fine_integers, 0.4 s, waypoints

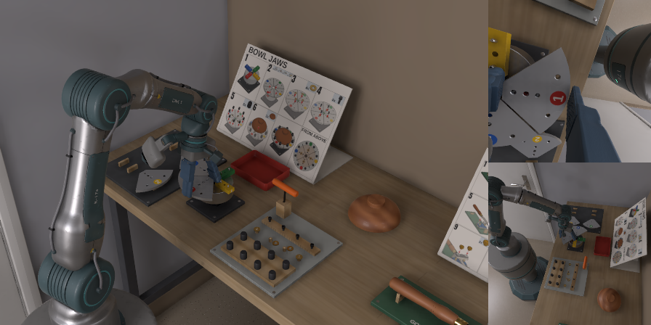R 404 -196 99, -15 13 -98, -72 66 20, 85. Base. Camera -977 -443 1202, 81 6 -59, 6 -100 -1
40401,-19597,9867,12232,-27828,-2783,8514,0,0,0

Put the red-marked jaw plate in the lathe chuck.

40380,-19540,9834,12230,-27804,-2869,9000,19,-2,1
